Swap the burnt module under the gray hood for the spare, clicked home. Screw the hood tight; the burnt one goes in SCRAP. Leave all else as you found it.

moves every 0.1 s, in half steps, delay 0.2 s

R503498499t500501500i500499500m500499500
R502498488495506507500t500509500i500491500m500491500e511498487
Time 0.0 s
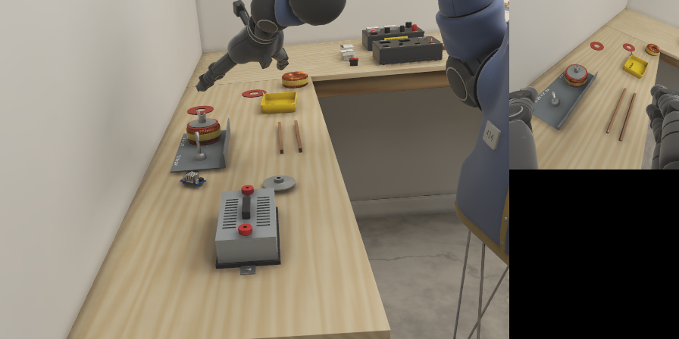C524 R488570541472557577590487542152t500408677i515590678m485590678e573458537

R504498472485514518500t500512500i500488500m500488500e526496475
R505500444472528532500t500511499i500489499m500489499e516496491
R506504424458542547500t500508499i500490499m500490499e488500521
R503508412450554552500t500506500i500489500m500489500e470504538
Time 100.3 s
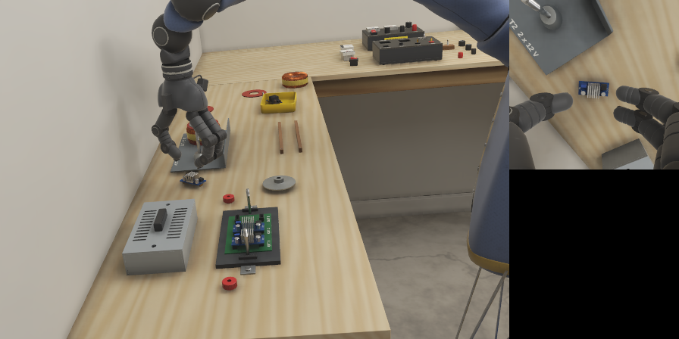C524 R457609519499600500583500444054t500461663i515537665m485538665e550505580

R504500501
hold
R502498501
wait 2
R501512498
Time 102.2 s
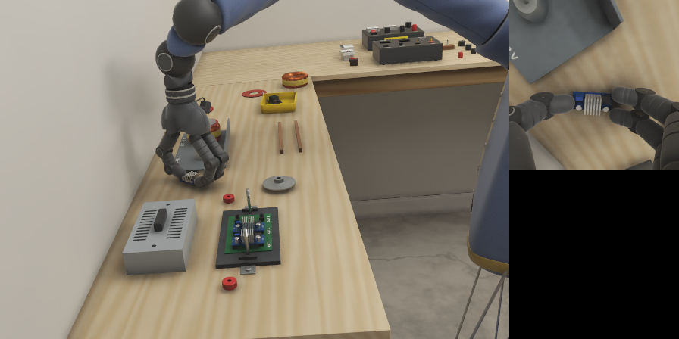C524 R456621519499600499582500443045t500463659i515531661m485531660e546512583

Ri500484493
Rt500520489i500480492m500481493
R503498499m500480492
R503486499
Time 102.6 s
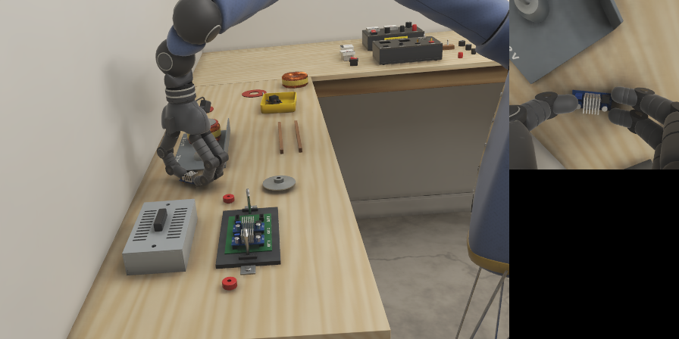C524 R456620519499600500582500443039t500468659i515530660m485530660e546512583

R503468499499502502500e510484495
R503440499499504510500
R506416502497504520500
R512396513496506528500
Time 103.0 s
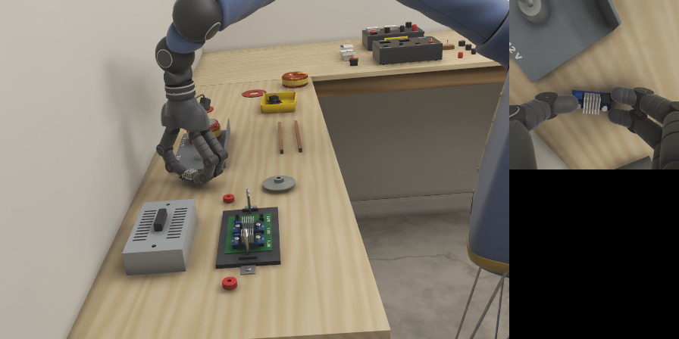C524 R456618519499600499582501443039t500468658i515530661m485529661e547510583

R521390524494506534500e570436580
R536406542494506534500e584436597
R553430561494506534500e589450616
R562452577493506532500e590470631
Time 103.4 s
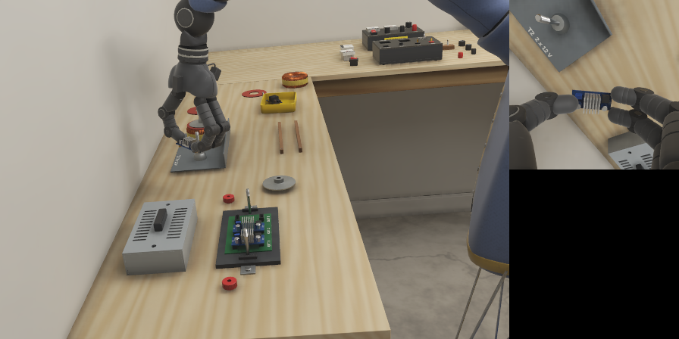C524 R458598522480598497578515439039t500468658i515530661m485529661e559498595

R566466583494506530500e590486631
R556476570494506523500e576496605
R542484549497504516500
R521490520499500508500
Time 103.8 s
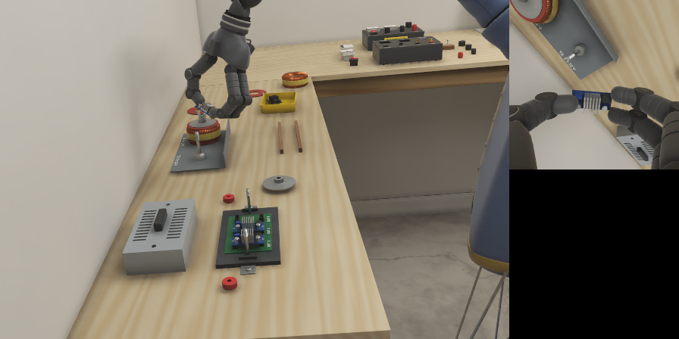C524 R469587536457590495570530435039t500468658i515530661m485529661e578489620

R507496505
R501498498501500498500
hold
hold
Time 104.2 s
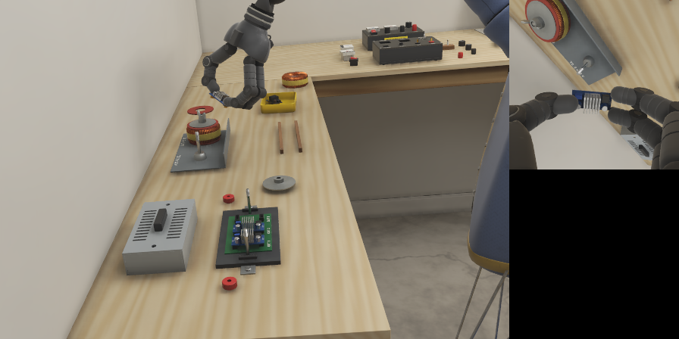C524 R475585543449586494567535434039t500469658i515530661m485529661e586489630

hold
hold
R499498496
R498498493
hold
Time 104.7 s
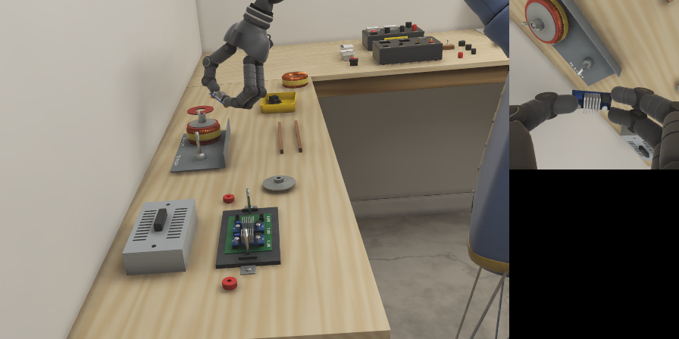C524 R475585544450587494567534434039t500469658i515530661m485529661e586489630

hold
hold
B500500501
B500500508
B500500520
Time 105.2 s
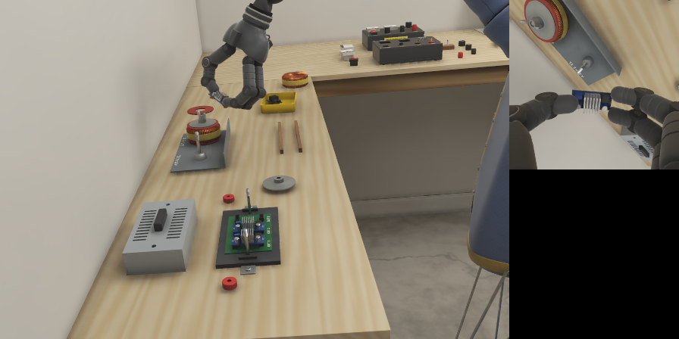C524 R475585543450587494567534434039t500469658i515530661m485529661e586489629

B500500533
B500500545
B500500555
Rt500519491i500480490 B500500565
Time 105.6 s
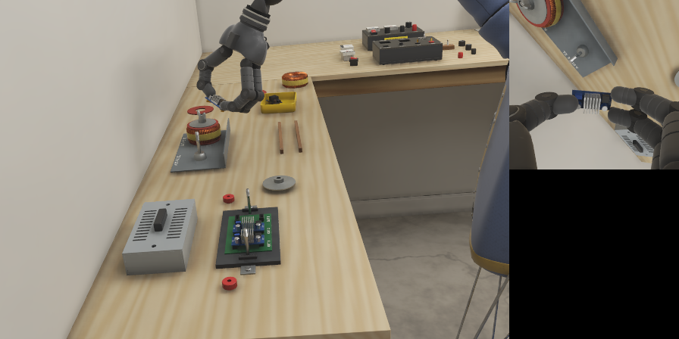C524 R474585536450586492569534436038t500469658i515530661m485529661e579489626

B500500571
B500500577
B500500578
B500500580
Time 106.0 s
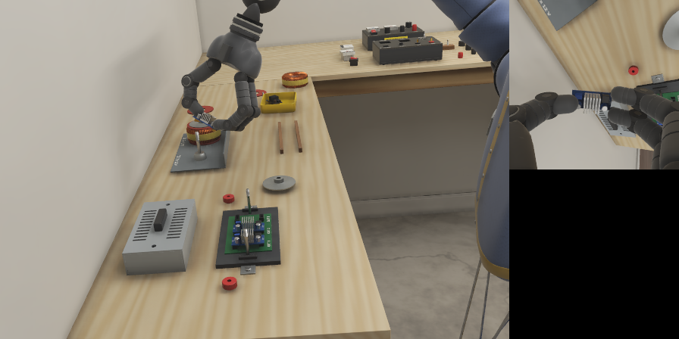C524 R471585501453587482580534451038t500469658i515530661m485529661e559489611

B500500578
B500500573
B500500567
B500500559
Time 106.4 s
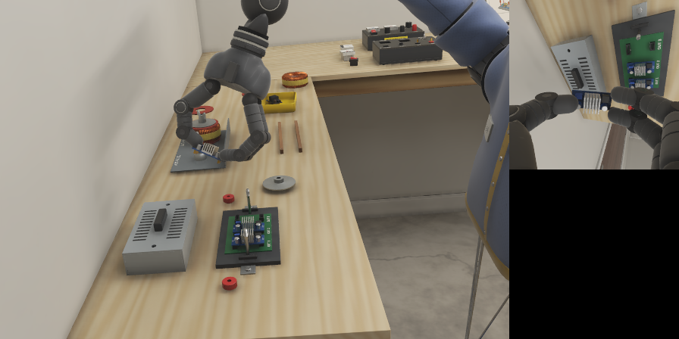C524 R475585466458587474589534468038t500469658i515530661m485529661e537489588

B500500549
B500500538
B500500524
B500500512
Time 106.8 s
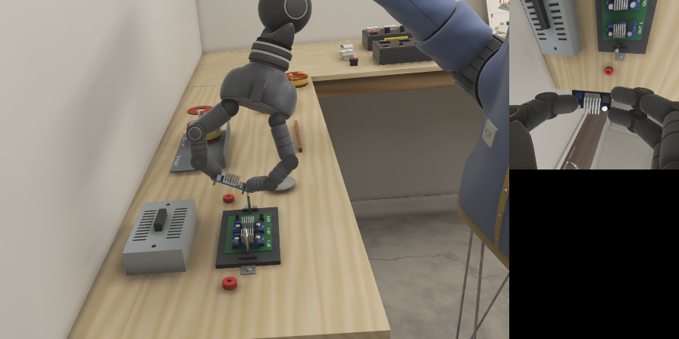C524 R487585431464587466593534487038t500469658i515530661m485529661e525489567

hold
hold
hold
hold
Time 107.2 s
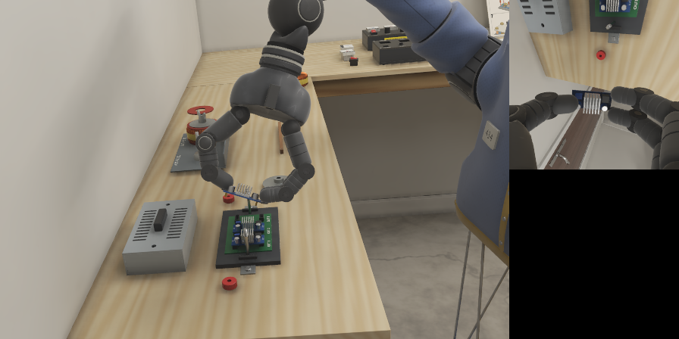C524 R491585424465587464594534491038t500469658i515530661m485529661e522489561

R501504515506500496500
R501508540510500491500
R498516571516500484500
R497522594522498478500e497506539
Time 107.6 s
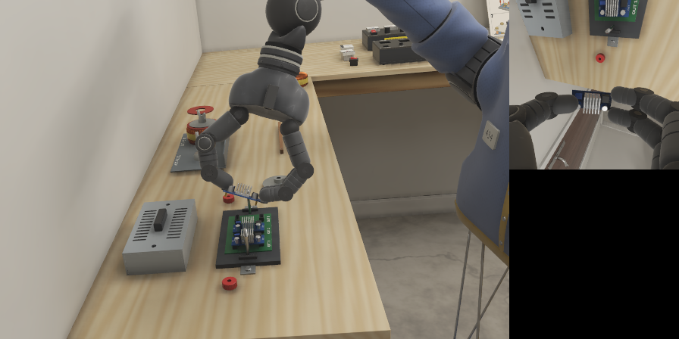C524 R491585426467588466594532492038t500469658i515530661m485529661e522489561

R494528608528498474500e500502536
R494528614529500472500e500502530
R493530616531500473500e500504525
R496530609528500476500e499504515
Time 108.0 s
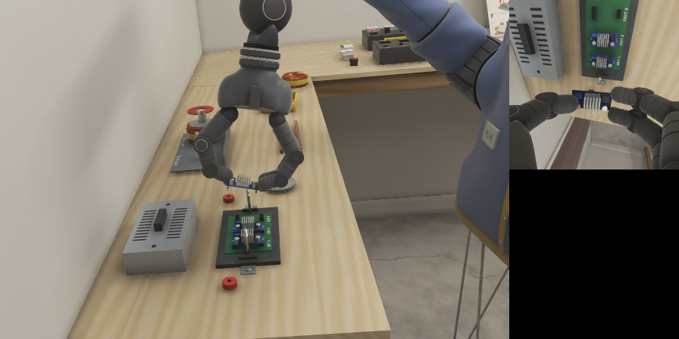C524 R489591447482596480598518497038t500469658i515530661m485529661e522490570

R498536584522500480500e494508504
R499544552515500486500
R500554525511500493500
R502556507
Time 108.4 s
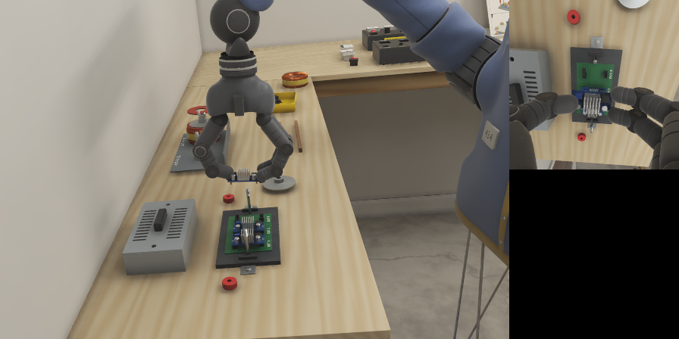C524 R488599468497600496600503499038t500469658i515530661m485529661e521491575

R504550501
R504540499
R504524499
hold
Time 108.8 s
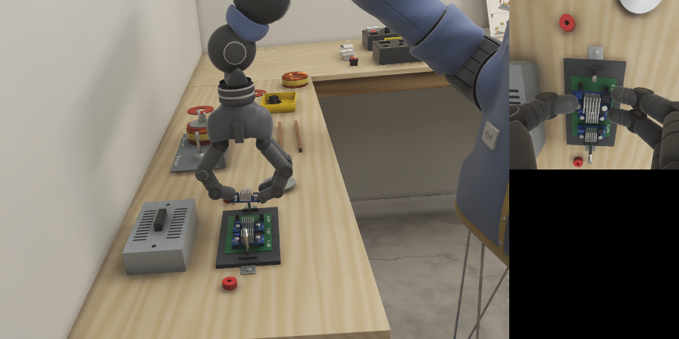C524 R488610470499600499600501499038t500469658i515530661m485529661e517496574

hold
hold
hold
hold
hold
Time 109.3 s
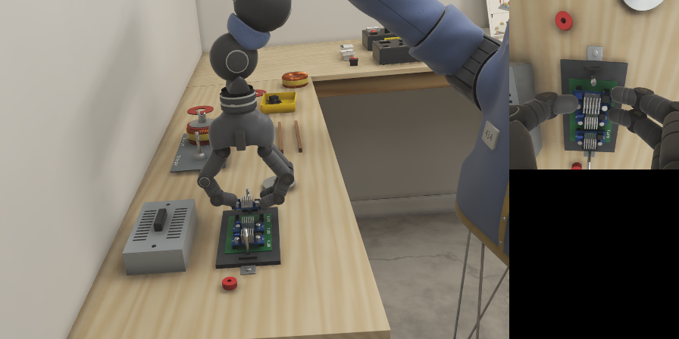C524 R488612470499600499600501499038t500469658i515530661m485529661e515498574

R501498496
hold
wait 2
R504506499500496500500
R506514500500492500500e496504499
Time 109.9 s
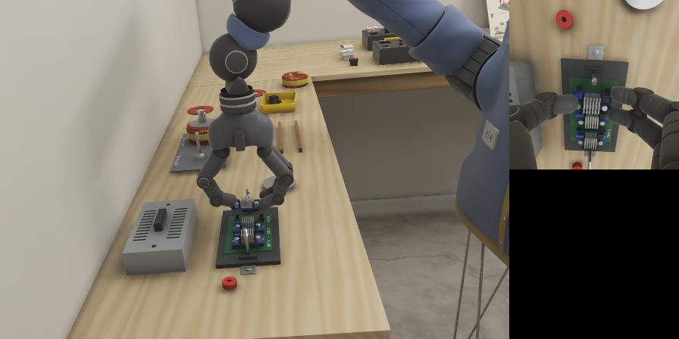C524 R488612470499600499600501499038t500469658i515530661m485529661e515498573

R506520500
R504520499
R503522499t500518492i500479489m500480490
R503526499
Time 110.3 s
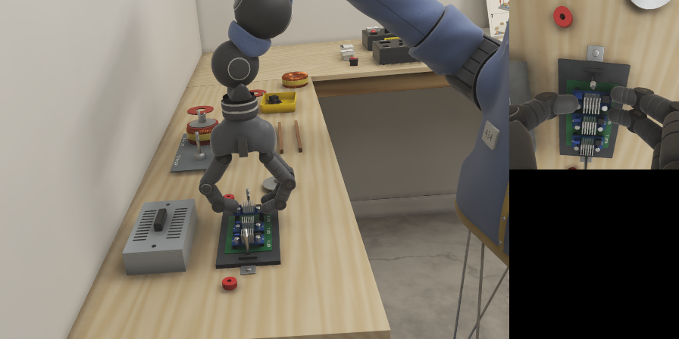C524 R489616470499600499600501502038t500468658i515530661m485529661e515498573

R503532499
R503534499t500520491i500481492m500482492
R501532498
R501530498
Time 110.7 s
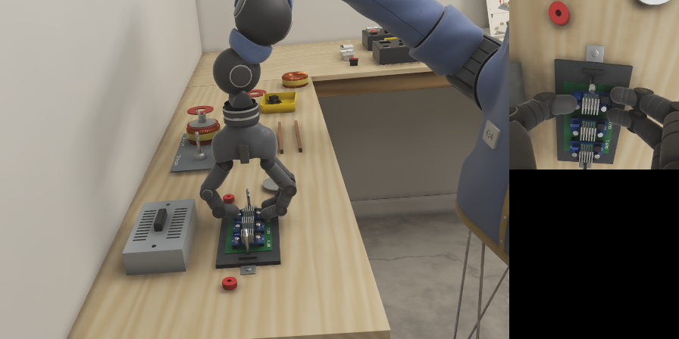C524 R489618470499600499600501502039t500467657i515529659m485528660e513500573

R501520498
R503510499
R503500499t500517495i500485495m500485495
R503492499t500515495i500486495m500487495
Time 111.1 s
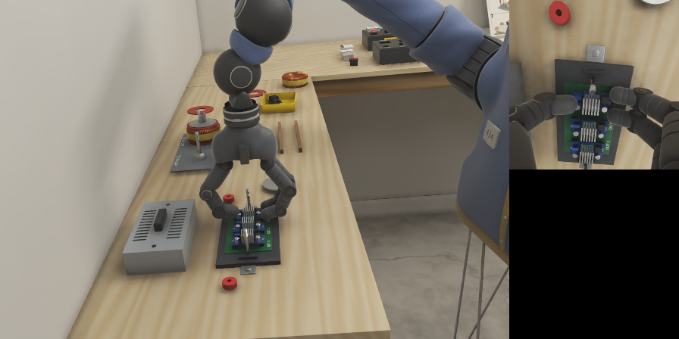C524 R489618470499600499600501502038t500468656i515528659m485528659e513501573

Rt500512496i500488496m500488496
Rt500510497i500489496m500490496
hold
hold
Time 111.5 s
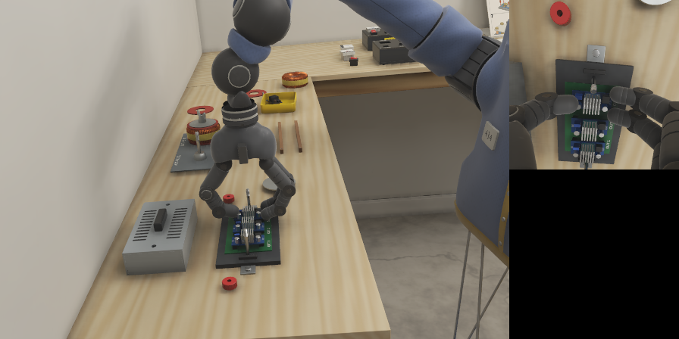C524 R489618470499600499600501502037t500468658i515528661m485528661e513501573

Rt500509498i500492497m500492497
Rt500502503i500499502m500499502
Rt500494508i500508506m500508506
Rt500490508i500512508m500512508
Rt500489507i500514507m500514507
Rt500488505i500507503m500507503
Rt500487504
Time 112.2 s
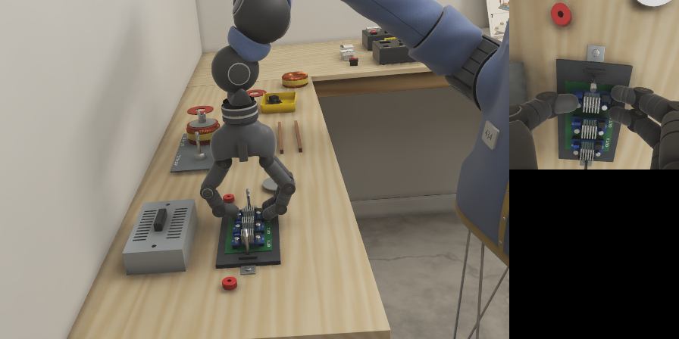C524 R489617470499600499600501502044t500468662i515534666m485534666e513500573

Rt500487503m500499500
Rt500489501m500499500
Rt500492500i500499500
R501492498t500498505i500502504m500503504
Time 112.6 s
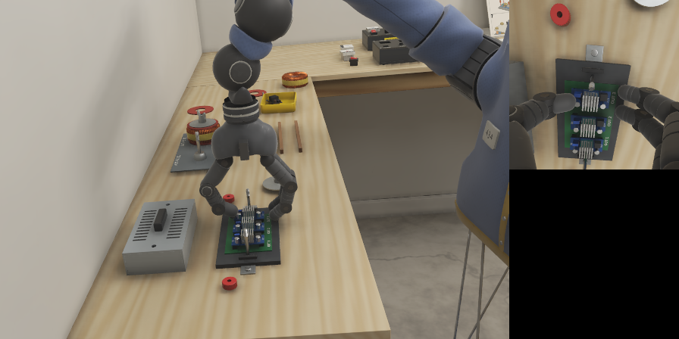C524 R489616470499600499600501502055t500464663i515541669m485541669e513500573

R503470499t500500507e512484502
R504444499496500501500t500501507e520478522
R503418499487500500500e524480553
R490410499477500500500e520494577
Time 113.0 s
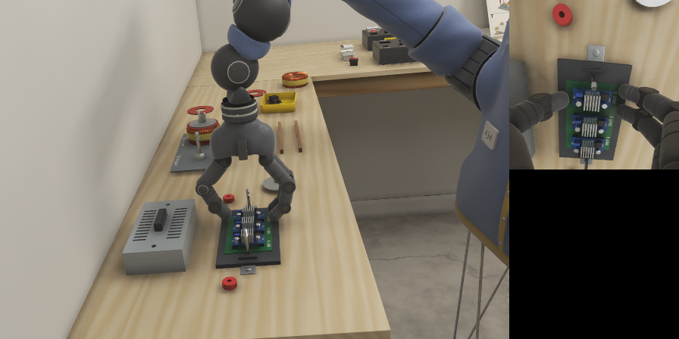C524 R489615470499600499600501502066t500455668i515543672m485543672e514499573

R470424496472502501500t500499500
R443450486468502500500t500499500
R415478477466502499500
R396496470466502499500e461568550
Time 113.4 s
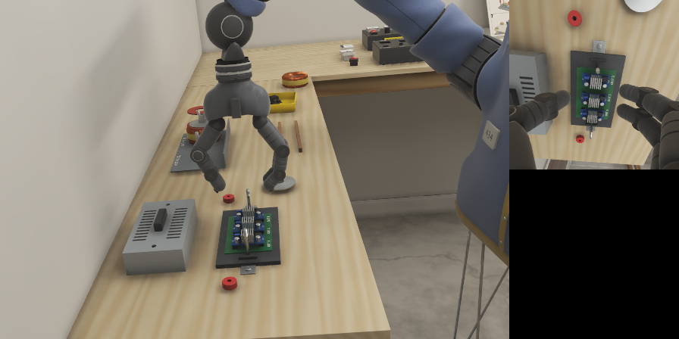C524 R486599470499599485600502502065t500456672i515543673m485544673e519496587

R390502468466502501500e460570541
R400504471468502501500e462572535
R417508477472502501500e464568530
R440516483480504502500
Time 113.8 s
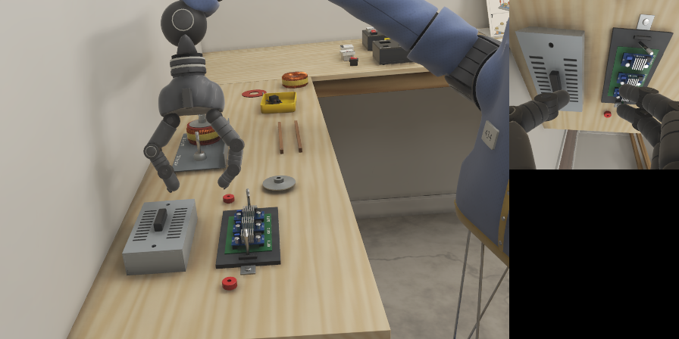C524 R466596463500593463600500501066t500455672i515543673m485544673e512508596

R470526489489502502500
R494526494
R501514496
hold
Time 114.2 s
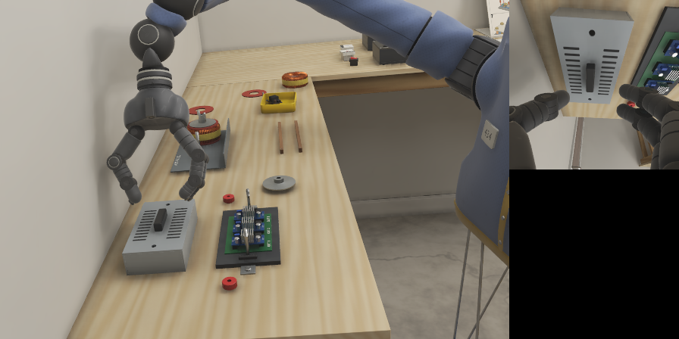C524 R452599460500587450600500499066t500455672i515543673m485544673e506519600

R503498499
hold
Rt500498502i500503502m500502502
Rt500486506i500514505m500513505
Rt500470508i500530507m500529507
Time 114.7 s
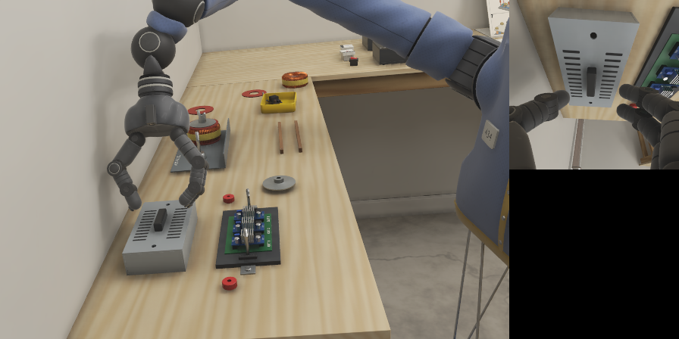C524 R452601459499586449600501499066t500455672i515543673m485544673e506520601

Rt500463504i500534504m500534504
Rt500469499i500528500m500529500
Ri500519498m500519498
Rt500491498i500511498m500511498
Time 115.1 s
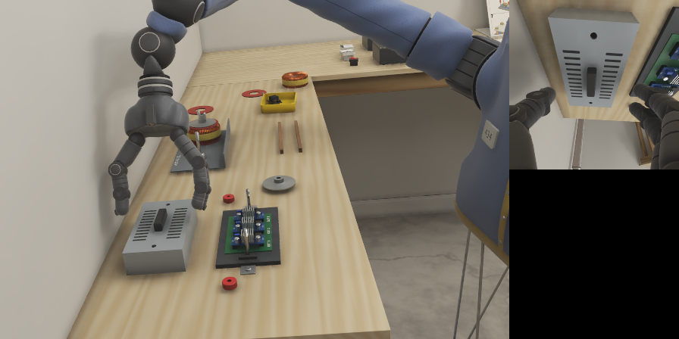C524 R452601459499586449600501499122t500426680i515571681m485571681e506520601

hold
Rt500499499
R503500499t500509500i500492500m500492500
R501506498t500512500i500488500m500488500
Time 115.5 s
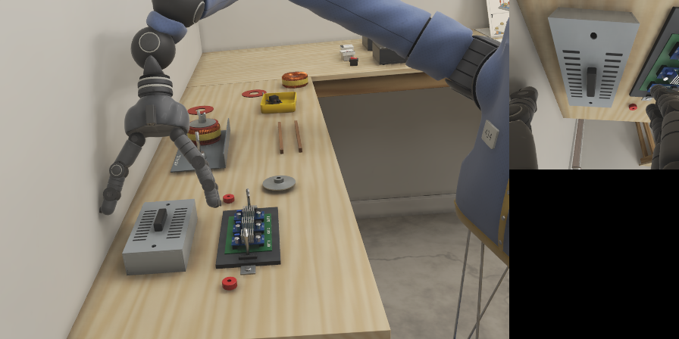C524 R452601459499586449600501499152t500407677i515590678m485590678e506520601

R501512498t500511500m500489500
R501512498t500509499i500490499m500490499
R500512500t500507499i500490499m500490499
R500512500t500506500i500489500m500489500
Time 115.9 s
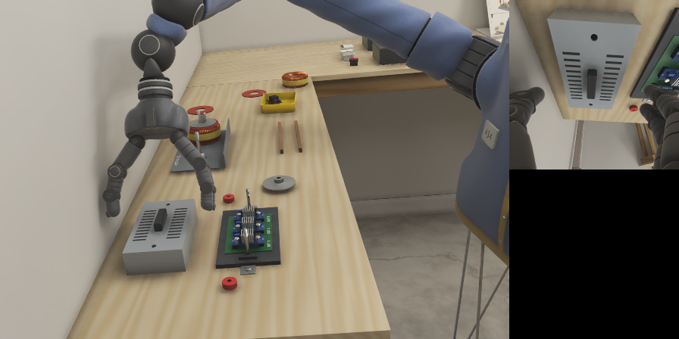C524 R452602459499586449600501499137t500419677i515579679m485579679e505521601

R501512498t500506500i500495500m500495500
R501510498t500507500i500495500m500495500
R501514498t500498500i500499500m500498500
R501522498t500502501i500493500m500493500
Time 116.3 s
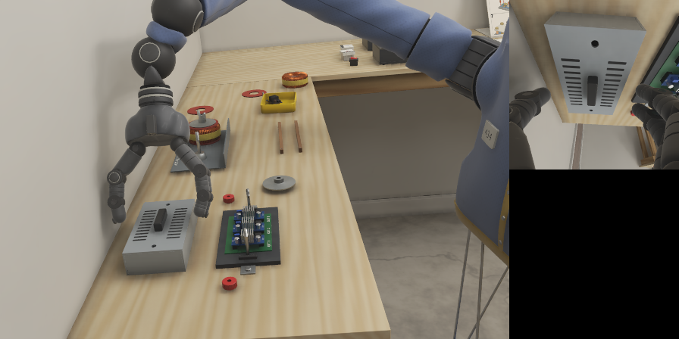C524 R452605460499586449600501499119t500426677i515568678m485568678e504523601

R501528498t500503500i500498500m500499500
R503530499t500504500i500499500
R503524499t500505500i500497500m500496500e494512498
R503510499t500502500m500496500
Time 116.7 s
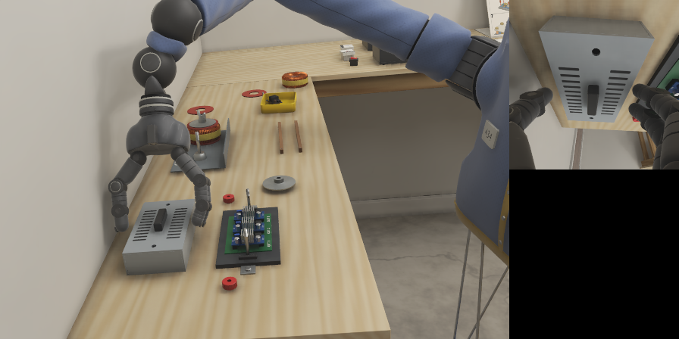C524 R451610459499586449600501499110t500431677i515563678m485563678e503525601

Rt500504500i500495500m500495500
Rt500504500i500495500m500495500
Rt500504500i500495500m500495500
Rt500503500i500495500m500495500
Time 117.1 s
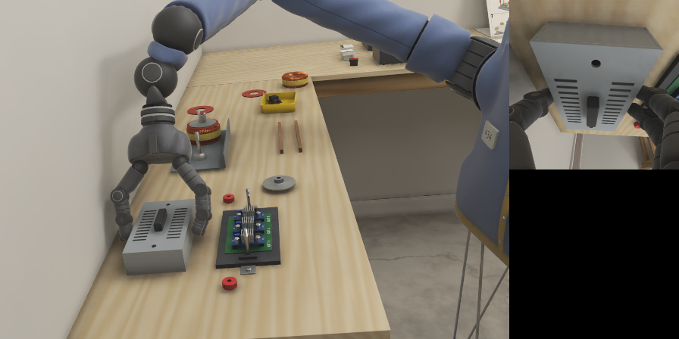C524 R451614459499586449600501499104t500434677i515561678m485560678e502526601

Rt500504500i500495500m500495500
Rt500504500i500495500m500499500
Rt500502500i500498500m500498500
Rt500508500i500494500m500494500
Rt500515500i500490500m500489500
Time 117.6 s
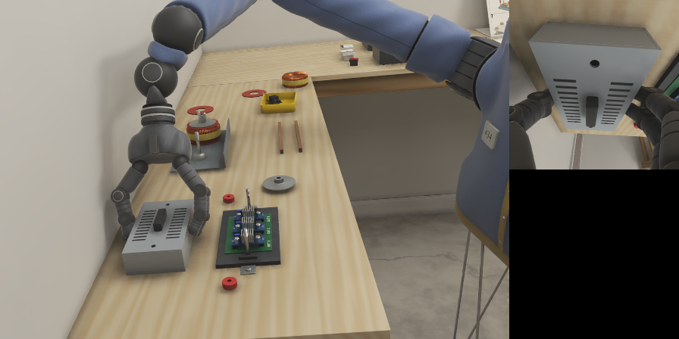C524 R451614459499586449600501499093t500439677i515555678m485555678e502526601

Rt500516499i500488499m500488499
Rt500517499i500486499m500486499
hold
R503486499
R503466499
R503438497
R507414498
R528414499e524462504
